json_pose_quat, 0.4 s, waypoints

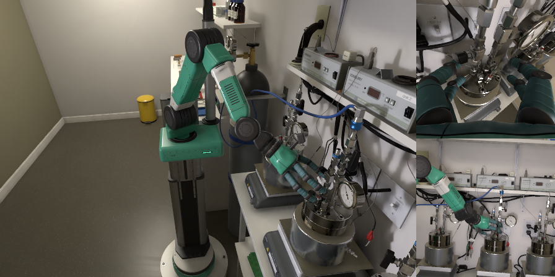R 595 364 316, 57 67 -48, 82 -52 25, 84, tips 20 -50 146, 18 51 147, -18 51 147, -18 -50 147. Camera 1080 4 792, -85 10 -51, 13 99 -3
{"arm": {"position": [0.595, 0.364, 0.316], "rotation": [0.144, -0.719, -0.471, -0.490], "gripper": 0.084, "thumb": [0.020, -0.050, 0.146], "index": [0.018, 0.051, 0.147], "middle": [-0.018, 0.051, 0.147], "ring": [-0.018, -0.050, 0.147]}}

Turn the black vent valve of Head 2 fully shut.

{"arm": {"position": [0.575, 0.310, 0.334], "rotation": [0.141, -0.744, -0.475, -0.448], "gripper": 0.090, "thumb": [0.020, -0.054, 0.146], "index": [0.018, 0.052, 0.147], "ring": [-0.018, -0.051, 0.146]}}
